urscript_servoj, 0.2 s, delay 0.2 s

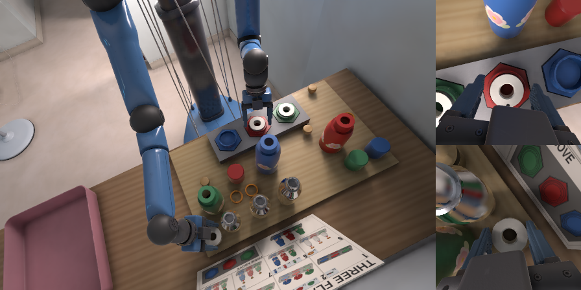R joints 10 46 47 23 -87 -74, 717 -246 54, 18 36 -92, 90 -44 0, 57. L joints -22 -4 130 1 -103 -1, 430 68 88, 36 -16 -92, -40 -91 0, 76. Torso joints 635. Base. Camera 824 -145 829, -45 5 -89, 40 90 -15
servoj([0.1829, 0.8085, 0.8260, 0.3952, -1.5206, -1.2957]) # right
rq_move(100) # right
servoj([-0.3925, -0.0666, 2.2717, 0.0118, -1.7933, -0.0179]) # left
rq_move(49) # left
set_torso([0.635])
set_base([0.000, 0.000, 0.0000])

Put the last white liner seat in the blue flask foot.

servoj([0.2635, 0.7022, 1.2603, 0.5299, -1.7572, -1.1180]) # right
rq_move(108) # right
servoj([-0.3698, 0.1053, 2.3171, 0.0259, -1.8861, -0.0320]) # left
rq_move(117) # left
set_base([0.000, 0.000, 0.0001])
